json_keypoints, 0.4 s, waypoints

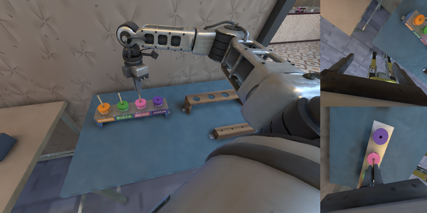R 490 -200 188, 0 0 -100, -99 -10 0, 5. L 357 188 352, 0 0 -100, 0 -100 0, 110. Base. Head -35 46. Camera 105 -46 494, 57 -40 -72, -57 -82 0
{"right": {"points": [490.0, -199.7, 308.4, 502.3, -198.4, 188.4, 477.5, -200.9, 188.4]}, "left": {"points": [356.5, 188.2, 471.5, 356.6, 123.2, 351.6, 356.5, 253.2, 351.5]}, "base": [0.0, 0.0, 0.000], "head": [-0.612, 0.801]}

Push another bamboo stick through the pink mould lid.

{"right": {"points": [490.0, -199.5, 258.7, 499.9, -198.6, 138.7, 480.0, -200.7, 138.8]}, "left": {"points": [357.2, 188.2, 471.3, 357.2, 123.2, 351.4, 357.0, 253.2, 351.3]}, "base": [-0.5, 0.0, 0.000], "head": [-0.602, 0.798]}
